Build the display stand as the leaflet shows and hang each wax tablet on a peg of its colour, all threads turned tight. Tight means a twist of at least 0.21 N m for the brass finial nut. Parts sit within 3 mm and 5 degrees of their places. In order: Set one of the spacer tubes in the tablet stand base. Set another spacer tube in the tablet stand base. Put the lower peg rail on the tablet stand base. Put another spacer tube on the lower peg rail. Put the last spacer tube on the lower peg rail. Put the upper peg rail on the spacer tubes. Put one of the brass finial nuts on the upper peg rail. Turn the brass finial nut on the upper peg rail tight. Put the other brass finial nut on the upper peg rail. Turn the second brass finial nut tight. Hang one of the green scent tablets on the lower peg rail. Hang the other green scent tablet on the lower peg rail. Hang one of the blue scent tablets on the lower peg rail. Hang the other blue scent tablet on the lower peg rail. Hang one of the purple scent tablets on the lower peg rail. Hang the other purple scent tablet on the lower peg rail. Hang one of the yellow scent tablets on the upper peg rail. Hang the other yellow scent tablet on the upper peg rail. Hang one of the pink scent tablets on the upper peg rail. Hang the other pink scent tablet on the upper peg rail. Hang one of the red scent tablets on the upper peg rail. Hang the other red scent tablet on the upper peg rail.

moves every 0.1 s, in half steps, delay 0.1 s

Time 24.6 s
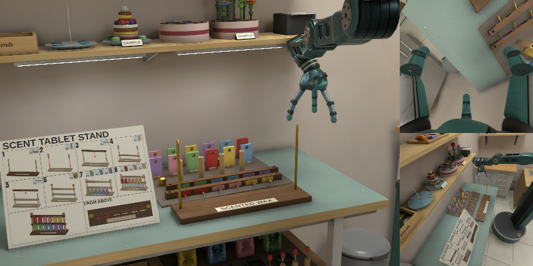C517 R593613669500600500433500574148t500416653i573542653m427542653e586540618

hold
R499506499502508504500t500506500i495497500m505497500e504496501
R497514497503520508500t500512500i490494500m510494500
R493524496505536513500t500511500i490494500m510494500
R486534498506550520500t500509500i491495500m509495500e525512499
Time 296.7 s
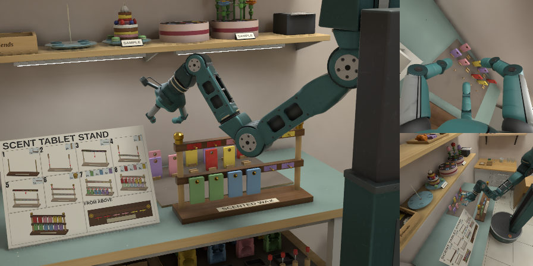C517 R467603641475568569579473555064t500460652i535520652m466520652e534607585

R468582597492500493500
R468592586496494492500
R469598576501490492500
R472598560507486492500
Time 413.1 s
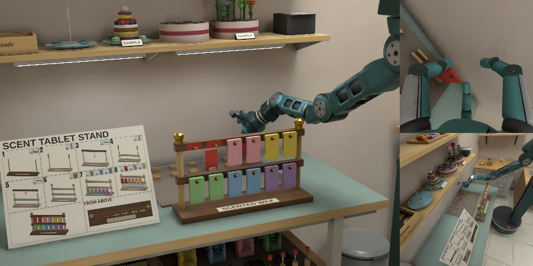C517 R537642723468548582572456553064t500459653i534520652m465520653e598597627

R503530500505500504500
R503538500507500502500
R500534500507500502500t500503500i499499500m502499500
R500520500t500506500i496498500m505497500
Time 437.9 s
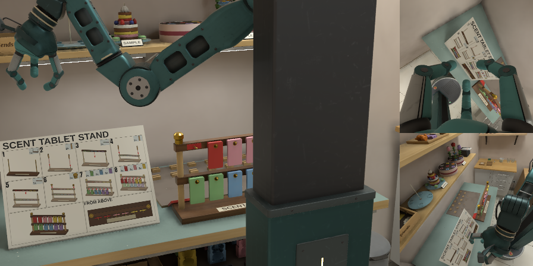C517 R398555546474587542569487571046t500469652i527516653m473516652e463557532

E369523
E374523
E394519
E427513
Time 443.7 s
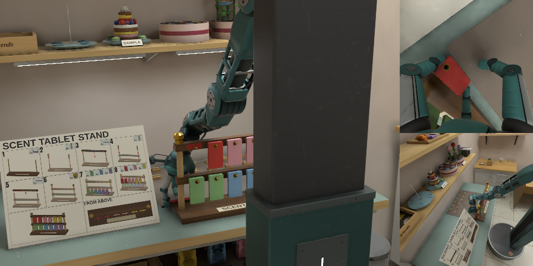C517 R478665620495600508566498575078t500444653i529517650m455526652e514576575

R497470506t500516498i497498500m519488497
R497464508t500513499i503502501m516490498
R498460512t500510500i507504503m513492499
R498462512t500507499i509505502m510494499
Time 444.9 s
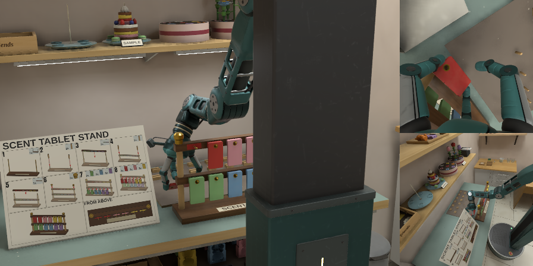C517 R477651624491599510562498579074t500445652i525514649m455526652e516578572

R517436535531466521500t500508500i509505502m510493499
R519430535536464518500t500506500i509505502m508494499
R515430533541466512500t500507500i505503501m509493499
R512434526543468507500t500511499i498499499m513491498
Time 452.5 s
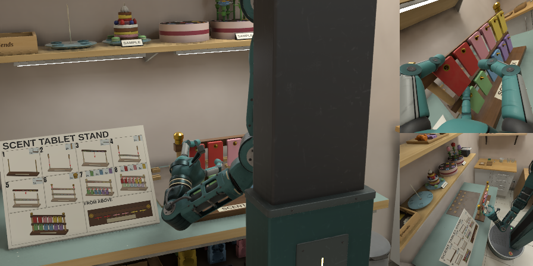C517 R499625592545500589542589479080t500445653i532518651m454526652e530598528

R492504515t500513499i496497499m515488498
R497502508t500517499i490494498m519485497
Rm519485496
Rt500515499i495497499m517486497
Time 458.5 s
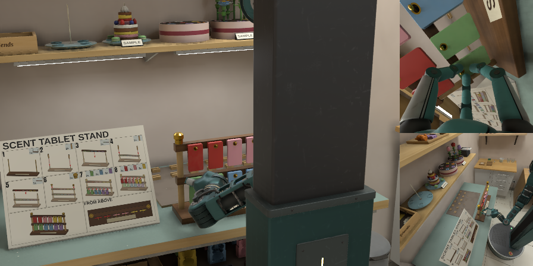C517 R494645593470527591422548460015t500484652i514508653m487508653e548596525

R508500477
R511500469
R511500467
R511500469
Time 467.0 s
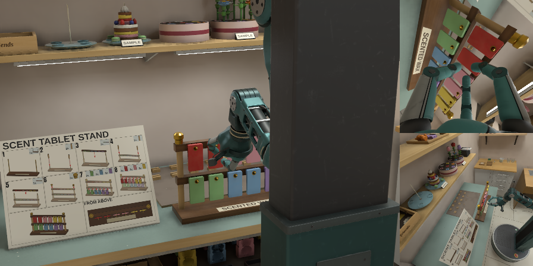C517 R512619588473553580483415551028t500477653i519511653m481511652e546595492

hold
hold
hold
hold
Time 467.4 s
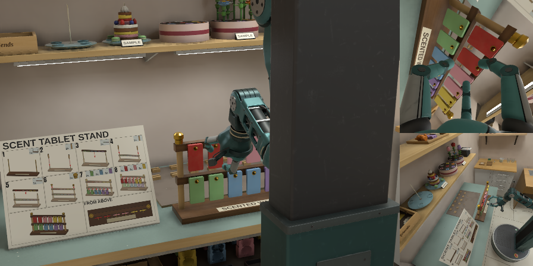C517 R512619588473553580483415551057t500463653i531518653m468518653e546595492

hold
hold
hold
R500498500
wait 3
B495500500
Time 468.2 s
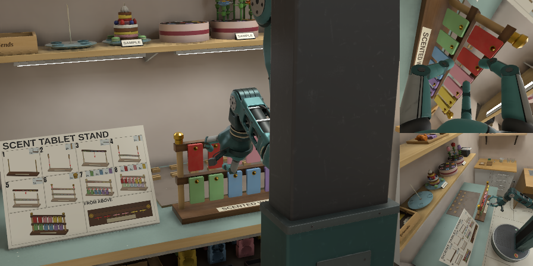C517 R512619588473553580483415551057t500463653i532518653m468518653e546595492

B483500500
B469500500
B461500500
B463500500
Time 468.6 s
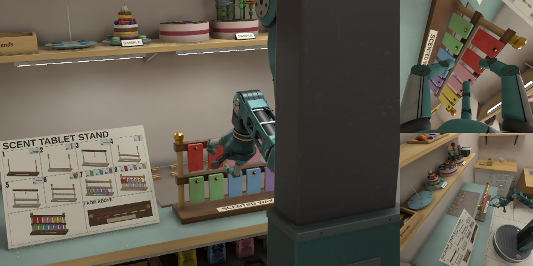C517 R514619580473554580483416551057t500463653i532518653m468518653e548595485

B475500500
hold
hold
hold
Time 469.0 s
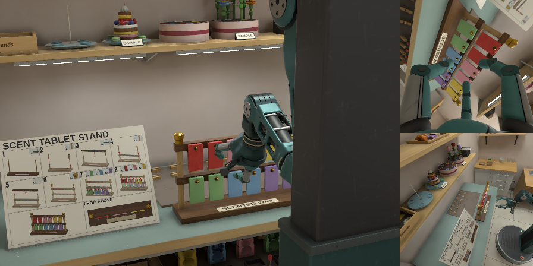C517 R518618569473553581483415550057t500463653i532518653m468518653e552595475

hold
hold
hold
hold
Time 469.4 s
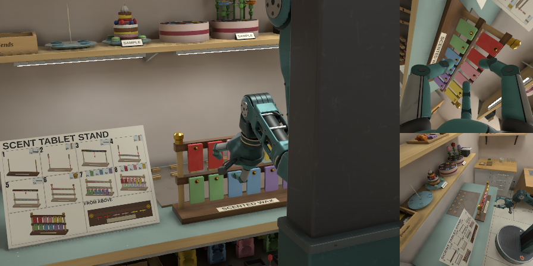C517 R517619571473553580483415551057t500463653i532518653m468518653e551595475

hold
hold
hold
hold
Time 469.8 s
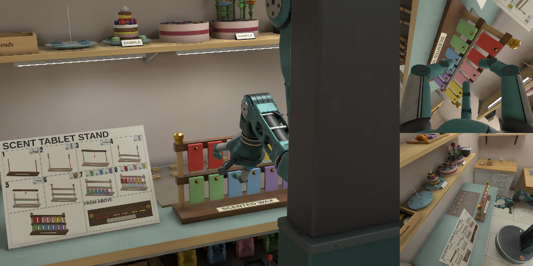C517 R517619571473554580483416551057t500463653i532518653m468518653e551595475

hold
hold
hold
hold
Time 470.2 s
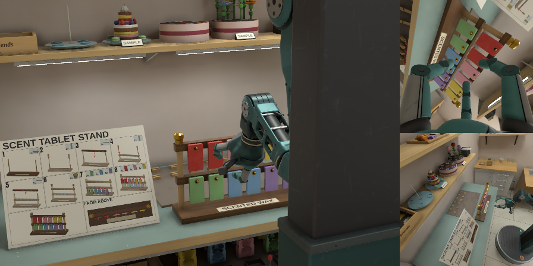C517 R517618571473553580483415551057t500463653i532518653m468518653e551595475

hold
hold
hold
hold
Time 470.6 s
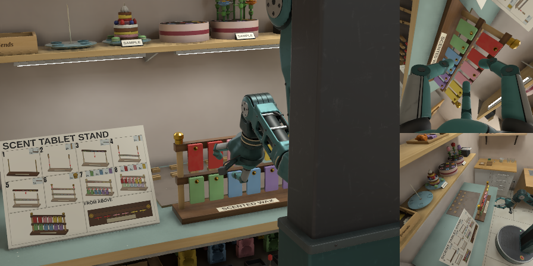C517 R517619571473553580483415551057t500463653i532518653m468518653e551595475

hold
hold
hold
hold
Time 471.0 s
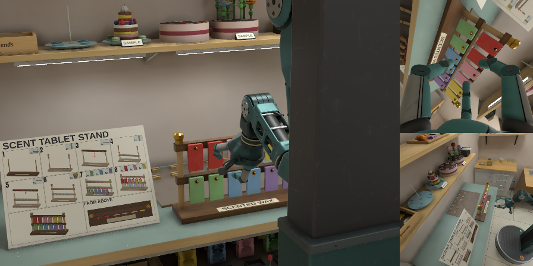C517 R517619571473553580483415551057t500463653i532518653m468518653e551595475

done
